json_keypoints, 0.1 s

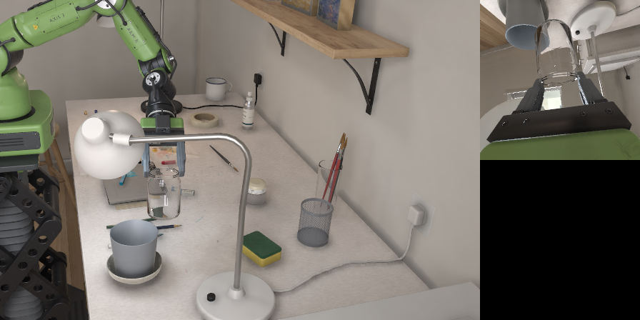R 363 -383 237, -11 -81 -57, 99 -12 -2, 66. Camera 162 -1396 764, 31 84 -43, 95 -32 6
{"arm": {"points": [376.5, -284.7, 305.0, 320.7, -377.3, 237.6, 405.7, -387.7, 235.9]}}

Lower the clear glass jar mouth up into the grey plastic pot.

{"arm": {"points": [345.0, -299.8, 302.0, 280.0, -385.7, 235.9, 357.0, -406.3, 235.0]}}
